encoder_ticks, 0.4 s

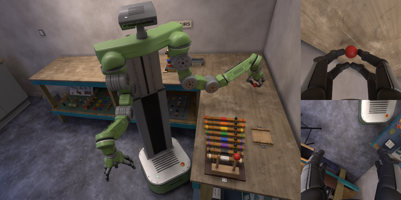R joints 28 -36 91 62 105 165 -13, 387 -360 102, 0 0 -100, 0 100 0, 126, tips 18 -74 147, 18 74 147, -18 74 147, -18 -74 147. L joints 75 14 40 66 130 118 72, 186 767 95, -7 42 -91, -98 -18 0, 26, tips 19 21 146, 18 -21 146, -18 -9 142, -18 6 142. Torso joints 696. Base. Camera 963 -277 955, -75 21 -62, 38 91 -15
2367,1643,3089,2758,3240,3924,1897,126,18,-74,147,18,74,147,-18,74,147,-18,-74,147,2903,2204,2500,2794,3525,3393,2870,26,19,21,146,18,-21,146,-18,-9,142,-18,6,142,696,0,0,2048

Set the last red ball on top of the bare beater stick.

2368,1649,3069,2772,3239,3925,1896,126,18,-74,147,18,74,147,-18,74,147,-18,-74,147,2786,2102,2582,2860,3470,3477,2833,11,19,10,142,18,-8,142,-18,-9,142,-18,6,142,700,0,0,2048
